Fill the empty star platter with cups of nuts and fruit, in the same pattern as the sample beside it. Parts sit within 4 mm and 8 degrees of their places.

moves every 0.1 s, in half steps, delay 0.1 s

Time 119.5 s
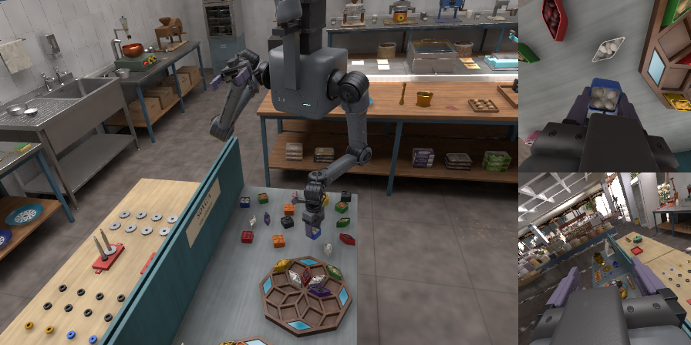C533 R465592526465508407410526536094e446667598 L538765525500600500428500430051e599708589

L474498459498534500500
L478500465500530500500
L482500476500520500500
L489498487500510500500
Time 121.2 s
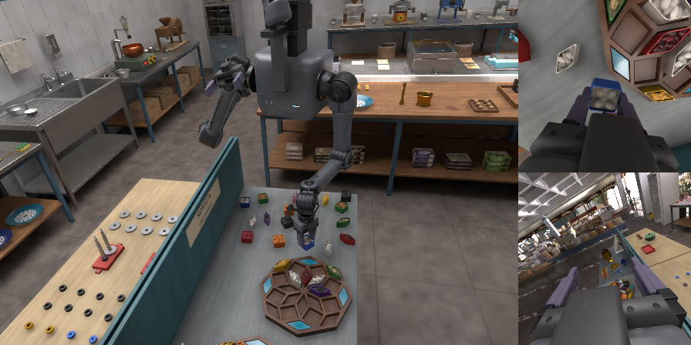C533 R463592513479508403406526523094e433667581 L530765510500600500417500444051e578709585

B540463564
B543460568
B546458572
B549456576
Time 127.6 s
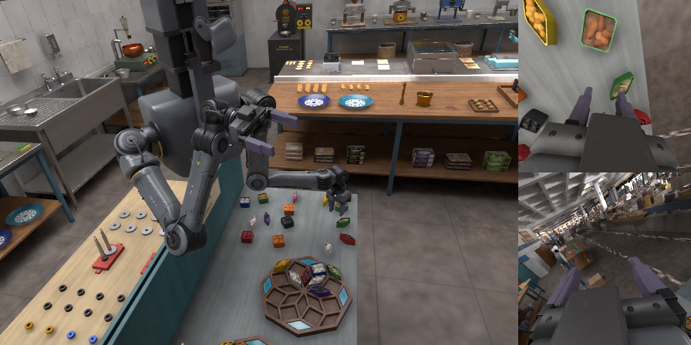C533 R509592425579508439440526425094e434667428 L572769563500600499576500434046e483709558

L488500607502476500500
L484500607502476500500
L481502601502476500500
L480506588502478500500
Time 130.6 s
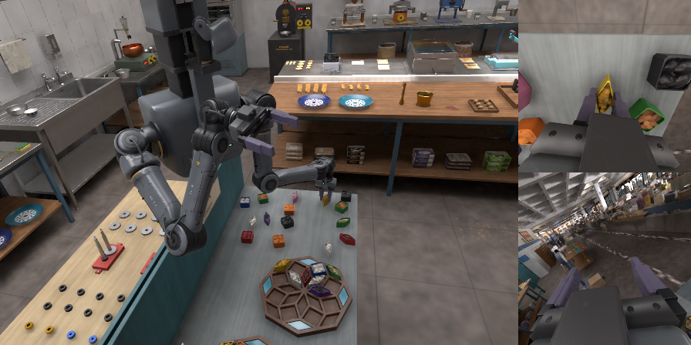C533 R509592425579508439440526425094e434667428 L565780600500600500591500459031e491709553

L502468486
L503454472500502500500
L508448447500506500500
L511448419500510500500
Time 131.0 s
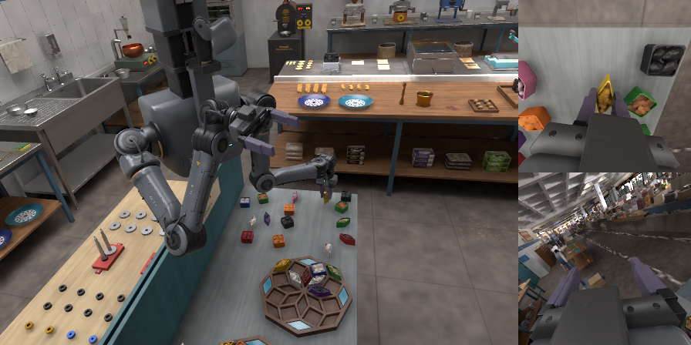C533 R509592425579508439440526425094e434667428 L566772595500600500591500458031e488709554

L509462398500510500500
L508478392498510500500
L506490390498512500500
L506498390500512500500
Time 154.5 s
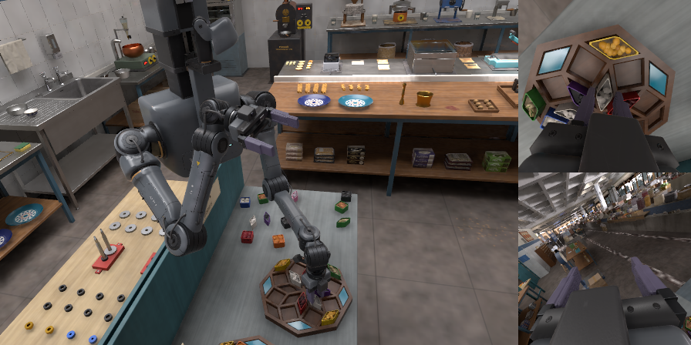C533 R509592425579508439440526425094e434667428 L530771447500600499414499448036e501705532

L529492549
L540498573500496500500
L547502588500496500500
L548502592500496500500
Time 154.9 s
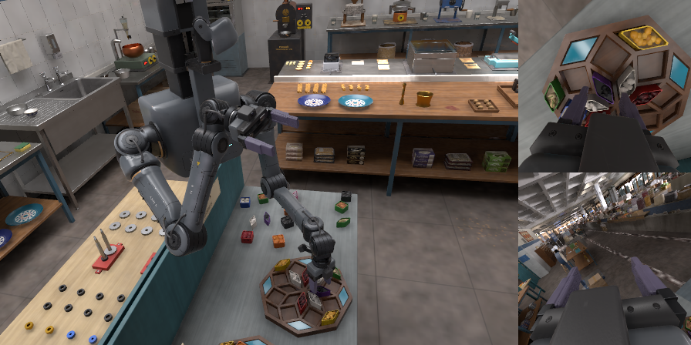C533 R509592425579508439440526425094e434667428 L538770460500600500416500446065e500707539

L550500596500496500500
L550500598500496500500
L548502598500496498500
L546502595502496498500
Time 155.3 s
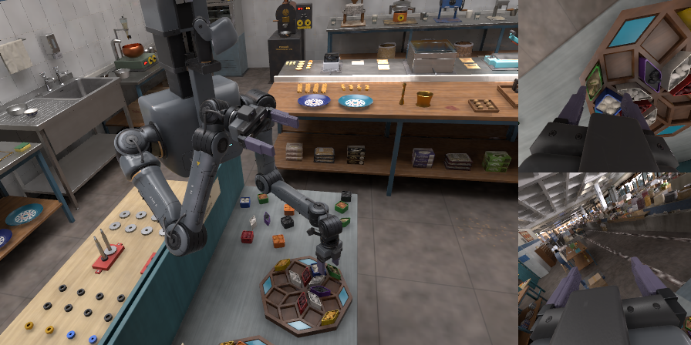C533 R509592425579508439440526425094e434667428 L549770481500600499417499444066e494709551

L544500597502496500500
L542500597500496500500
L540500599500496500500
L539500601500494500500
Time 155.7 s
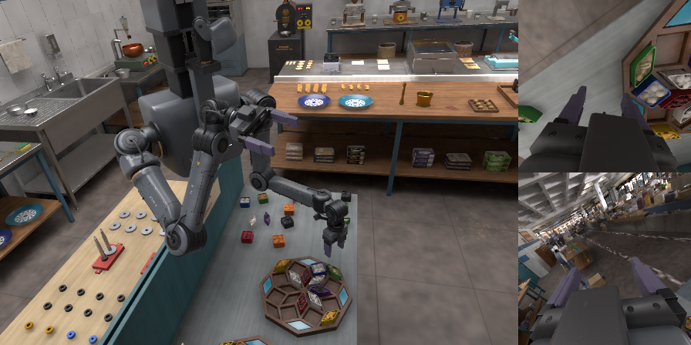C533 R509592425579508439440526425094e434667428 L558770503500600499419500441066e488709557

L539500601
L537502601502496500500
L536500598502496500500
L535500600500496498500
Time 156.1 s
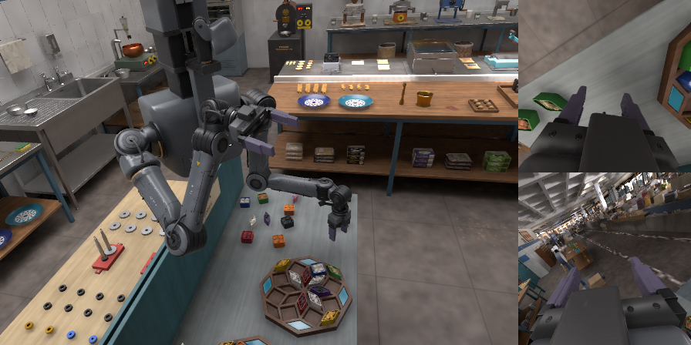C533 R509592425579508439440526425094e434667428 L567770526499600500421499439066e484709557

L533500602500496498500
L531500604502496500500e523500490
L531500604502494500500
L531498604
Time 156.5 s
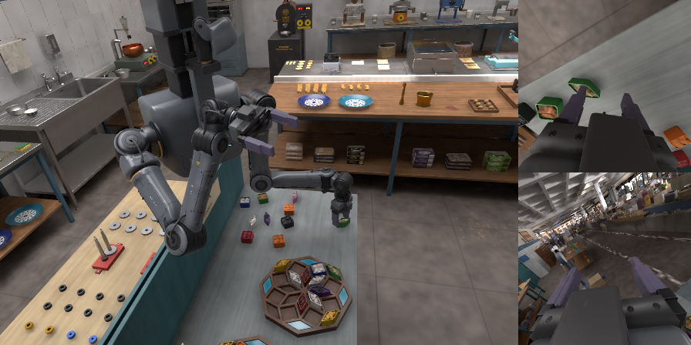C533 R509592425579508439440526425094e434667428 L574770549500600500423499436066e486709555

L527500604500496500500
L525500601500496500500
L524502597502496500500
L519504587502496500500
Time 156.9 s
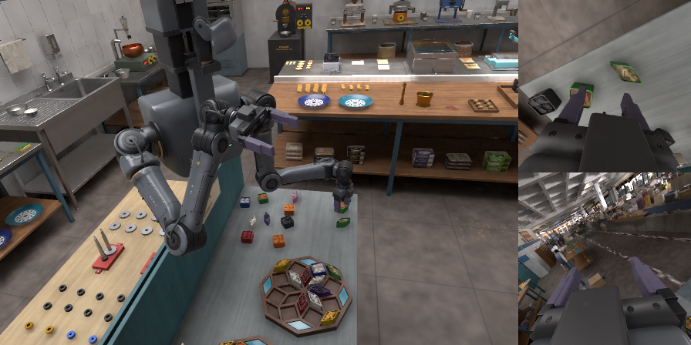C533 R509592425579508439440526425094e434667428 L580770571500600499425499434066e494709555

L511510562
L506514535
L502512514
L502506504
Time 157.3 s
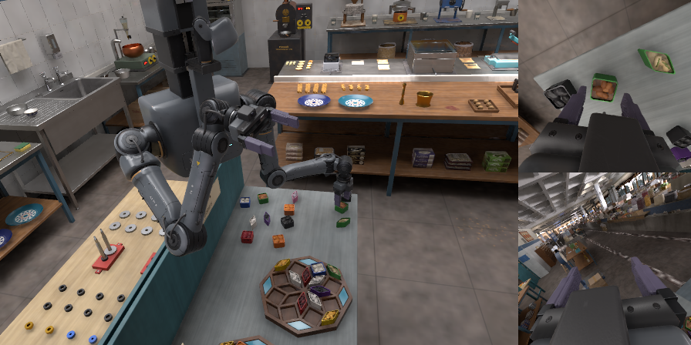C533 R509592425579508439440526425094e434667428 L583772583499600500426499433066e500709560

hold
hold
L500514500500498500500
L500526502
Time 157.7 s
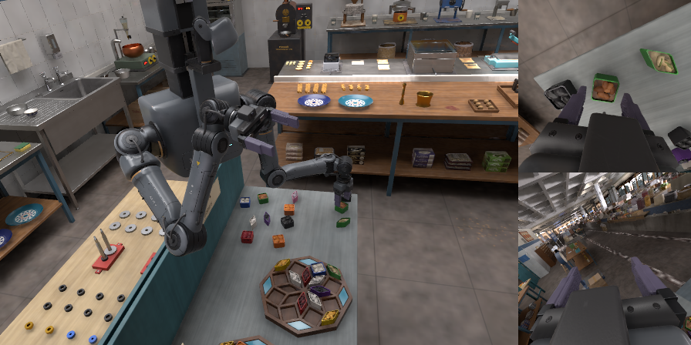C533 R509592425579508439440526425094e434667428 L583773583500600500426500433066e500709561

L500532502
L500530500
L500522500
L500512500500500498500
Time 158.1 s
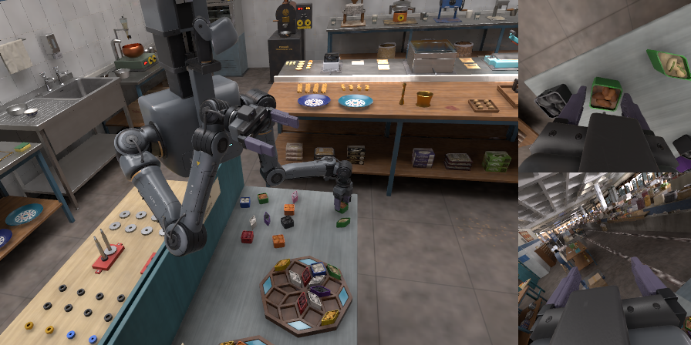C533 R509592425579508439440526425094e434667428 L583779584499600500427499432066e499708565

hold
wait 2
L500500500500500500481
L500500500
hold
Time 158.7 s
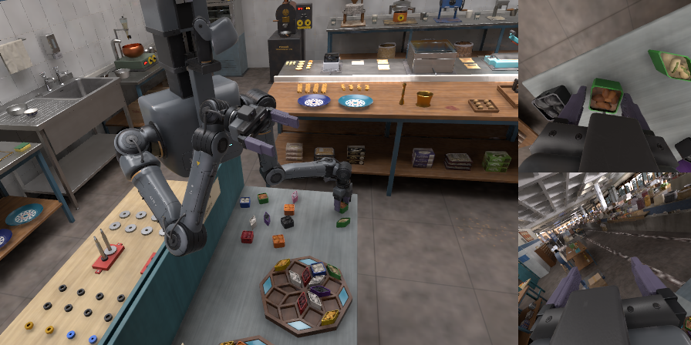C533 R509592425579508439440526425094e434667428 L583781584500600500427500432066e499708566

hold
hold
hold
L500496500500500500495
L500488500
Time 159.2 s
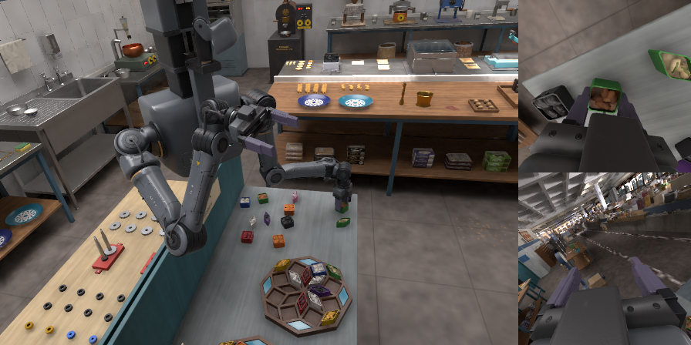C533 R509592425579508439440526425094e434667428 L583781584500600500427500432051e499708566

L499476494
L496460481500502500500
L488450459500506500500
L481446432500508500500
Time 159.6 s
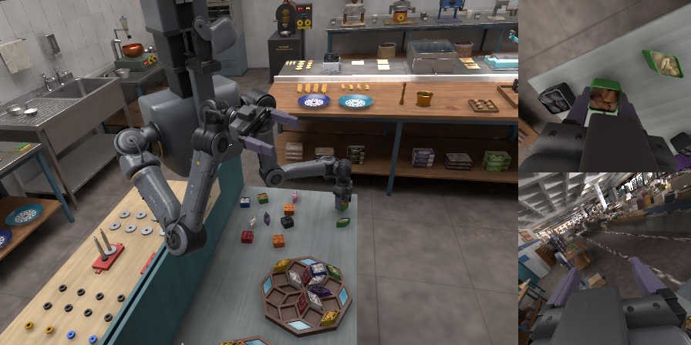C533 R509592425579508439440526425094e434667427 L583775582500600500426500432051e498709562

L475456413500510502500
L474472403500512502500
L475484399500512500500
L473494398500512500500
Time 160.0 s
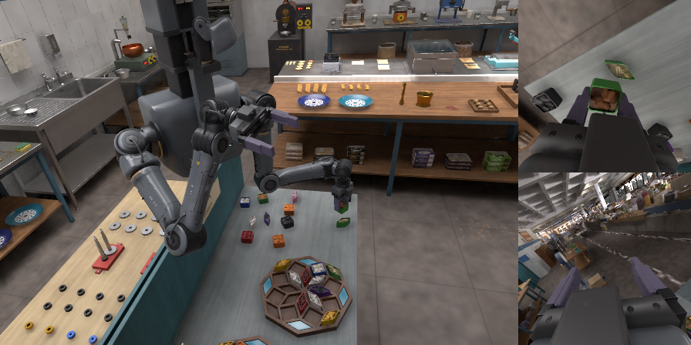C533 R509592425579508439440526425094e434667427 L578766564500600500421500438051e491709552

L471500398498514500500
L473502398498514500500
L473500398500512502500
L473500398500512502500
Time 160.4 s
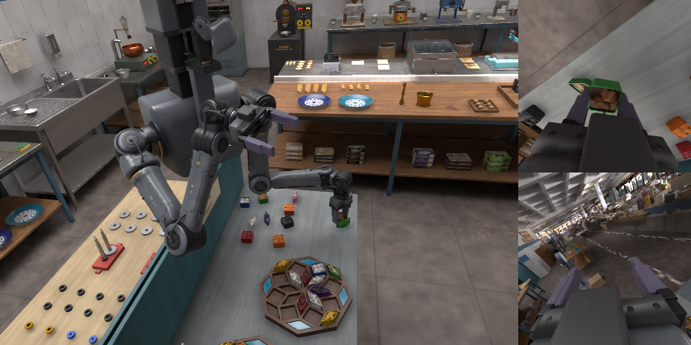C533 R509592425579508439440526425094e434667427 L571765541501600500415501447051e485709552

L475500397498512500500
L473500398498512500500
L473500398500512500500
L473500396500514500500
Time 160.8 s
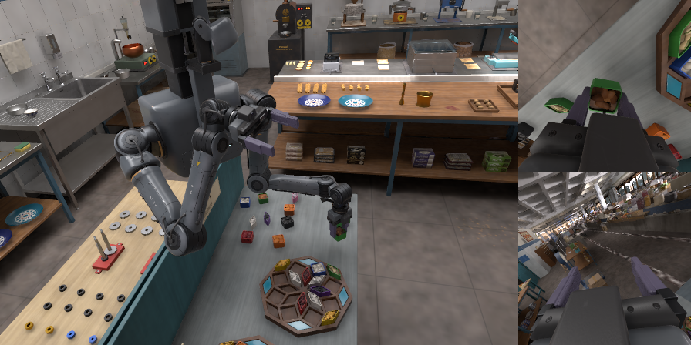C533 R509592425579508439440526425094e434667427 L565765518500600500411500455051e485709554

L473500396498514500500
L473498396498512500500
L473498398498512500500
L473500398500512502500
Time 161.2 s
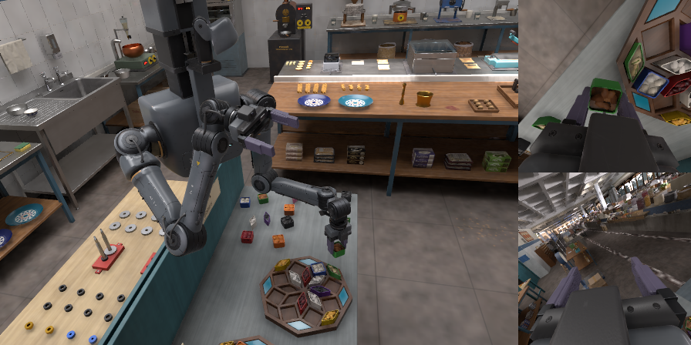C533 R509592425579508439439526425094e434667427 L559765495500600500407501464051e491709552

L473500398500512502500
L473498396498512500500
L473498398498512500500
L473500398500514500500
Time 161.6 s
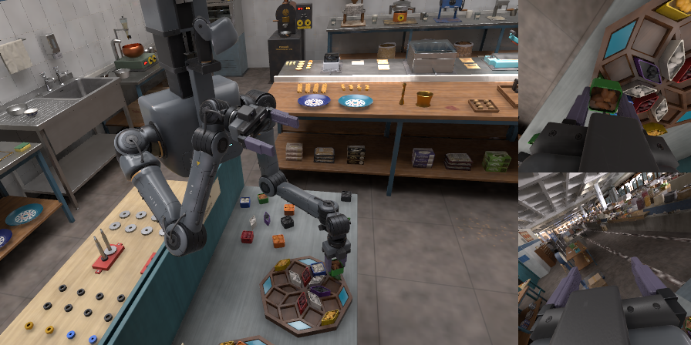C533 R509592425579508439439526425094e434667427 L553765472500600500404500473051e500708543

L475500401500512500500
L476500409498510500500
L479502429498510500500
L487502456
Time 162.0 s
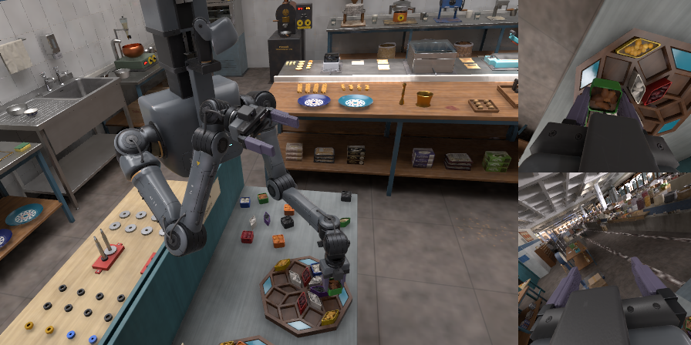C533 R509592425579508439439526425094e434667427 L547765451500600500402500482051e507703530

L494502477
L497504492500502500500
L498502498
hold
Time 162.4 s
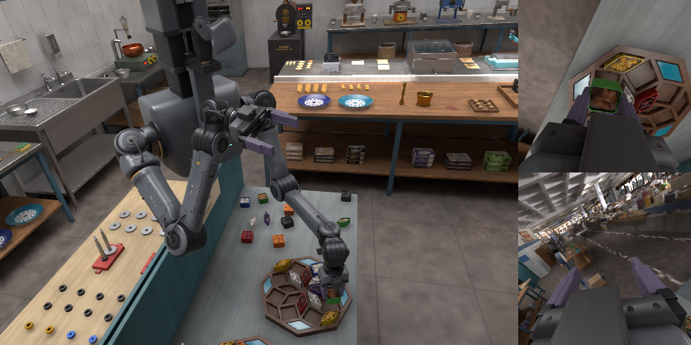C533 R509592425579508439440526425094e434667427 L545766444500600500401500485051e510701525

hold
L500514500
L498528500500502502500
L498536502
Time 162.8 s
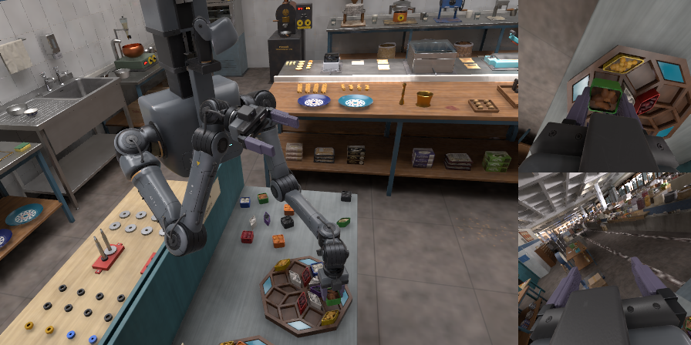C533 R509592425579508439440526425094e434667428 L545768444500600500401500485051e510701525

L498538502
L500532500
L500524500
L500516500
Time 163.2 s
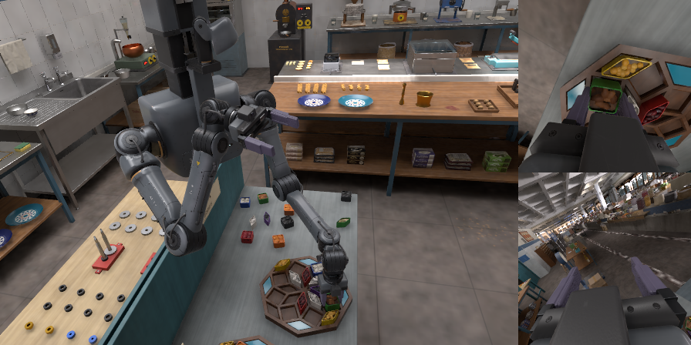C533 R509592425579508439440526425094e434667428 L544776444500600500401500486051e512700525

L500510500500500500510
L500504498500500500505
hold
hold
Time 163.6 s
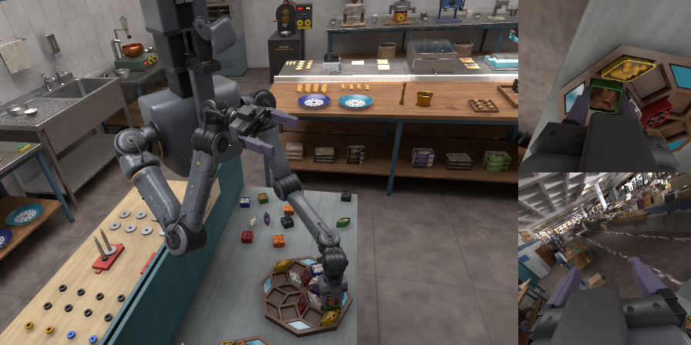C533 R509592425579508439440526425094e434667427 L544778444500600500401500486051e513700524

hold
hold
L500498502
L500492502
L500484500
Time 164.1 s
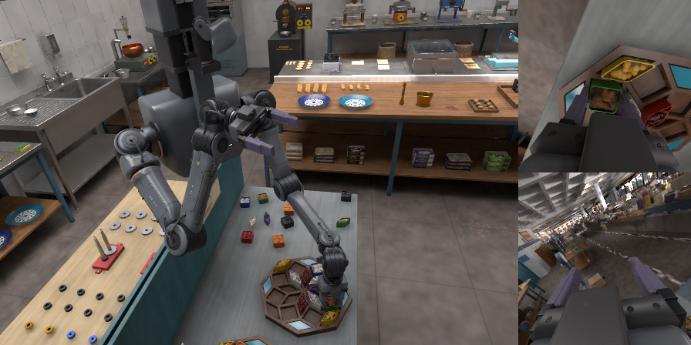C533 R509592425579508439440526425094e434667428 L544778444500600500401500486056e513700525

L500472500
L500466502500500500510
L503472512500498500500
L507484527500494500500
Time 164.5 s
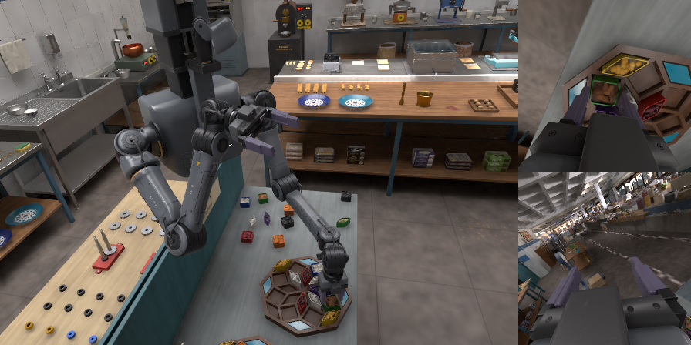C533 R509592425579508439440526425094e434667428 L544772445500600500401500486056e511701525

L516494554500488500500
L524498577500484500500
L528500594500482500500
L530502598500480500500
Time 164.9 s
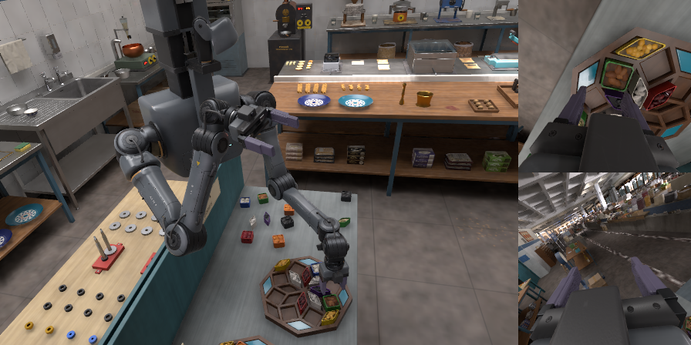C533 R509592425579508439440526425094e434667428 L548769456500600500402500478066e507705534

L531502602502478500500
L531500602502478500500
L529500600500480500500
L529502600500480500500
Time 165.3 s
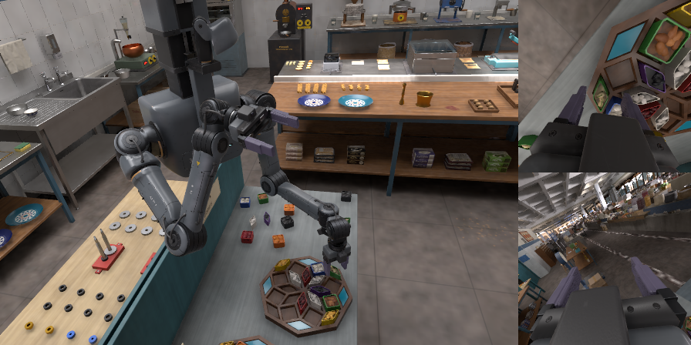C533 R509592425579508439440526425094e434667428 L554770475500600500407499464066e499708547

L531502602502478498500
L531500602502478498500
L529500600500480500500
L529500600500480500500
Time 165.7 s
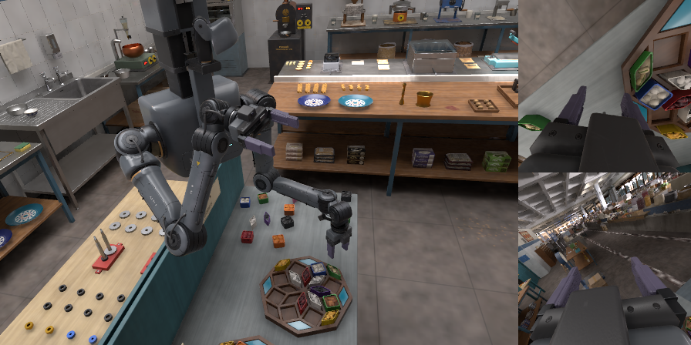C533 R509592425579508439440526425094e434667428 L562770501500600500415500448066e491709555

L531500600500480500500
L531500602502478500500
L529500600502478500500
L531500600500480500500
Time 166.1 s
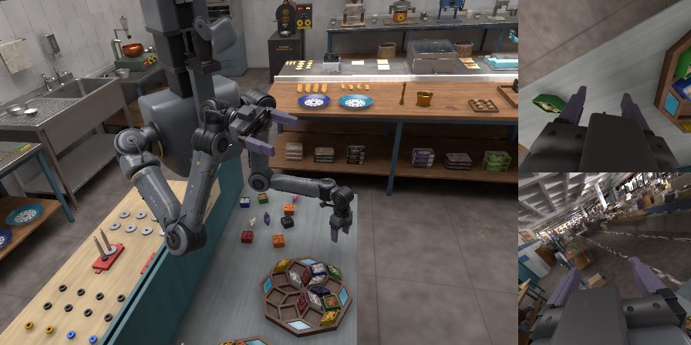C533 R509592425579508439440526425094e434667428 L568770523500600500424499435066e486709556

L531500600500480500500
L531500600502478500500
L531500600502478498500
L531500602500480498500
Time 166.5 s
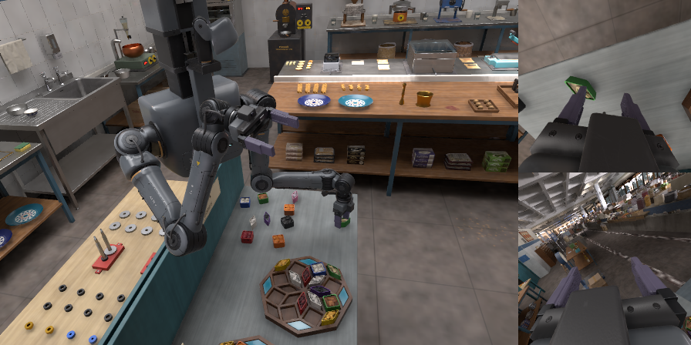C533 R509592425579508439440526425094e434667428 L575770546499600500436499423066e488709555

L529500602500480500500
L531500600502478500500
L531500600502478500500
L531500602500480500500
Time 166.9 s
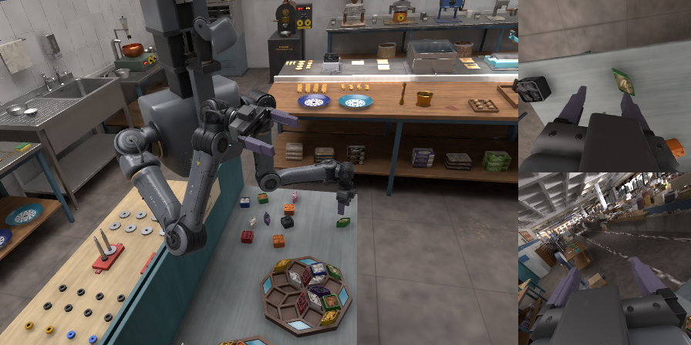C533 R509592425579508439440526425094e434667428 L582770568500600499449499414066e495709556

L531500602500480500500
L531498600502480500500
L528500594502480500500e547488547
L523504583502482498500e541486549
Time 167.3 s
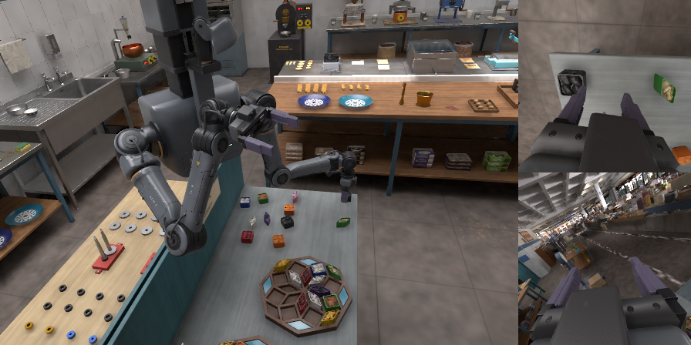C533 R509592425579508439440526425094e434667428 L589770591499600499464499407066e506708562

L516510558500488498500e526490537
L508514533500494500500e514492524
L505512513
L502506502
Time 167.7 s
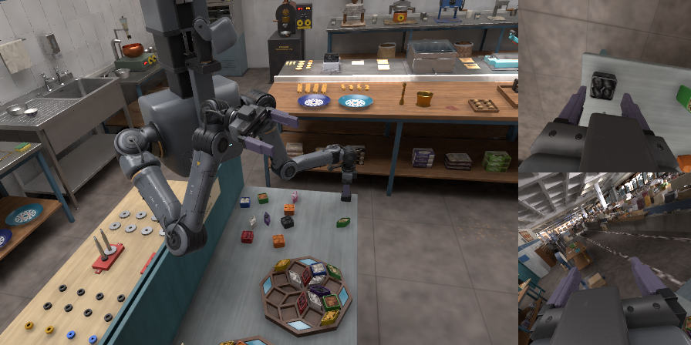C533 R509592425579508439440526425094e434667428 L593772605500600499473499404066e513705571

hold
hold
L500500500500498500500
hold
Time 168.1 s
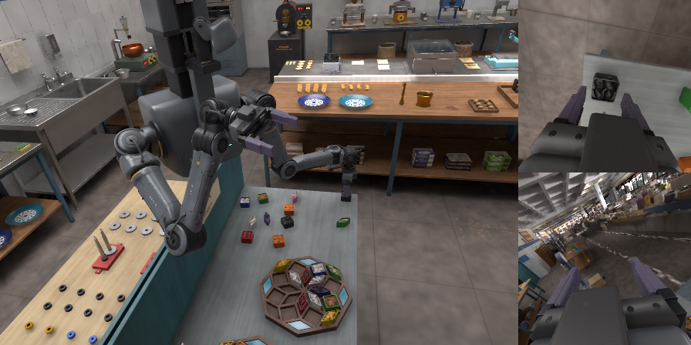C533 R509592425579508439440526425094e434667427 L593773605500600500473500404066e513705571

L500502500
L500514500
L502526500
L500530500
